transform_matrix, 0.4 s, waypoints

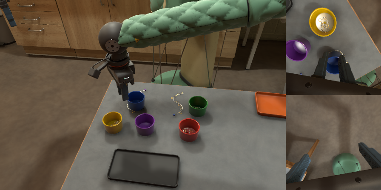R 886 50 254, 0 0 -100, 0 -100 0, 110. L 654 523 94, 1 0 -100, -6 -100 0, 24. Camera 861 1087 634, -33 -66 -68, -87 50 -7
right matrix: 1.000 0.000 -0.002 0.886 0.000 -1.000 -0.002 0.050 -0.002 0.002 -1.000 0.254; gripper: 0.110
left matrix: 0.998 -0.060 0.006 0.654 -0.060 -0.998 0.000 0.523 0.006 -0.001 -1.000 0.094; gripper: 0.024

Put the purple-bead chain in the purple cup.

left matrix: 1.000 0.000 0.001 0.537 0.000 -1.000 0.000 0.457 0.001 0.000 -1.000 0.062
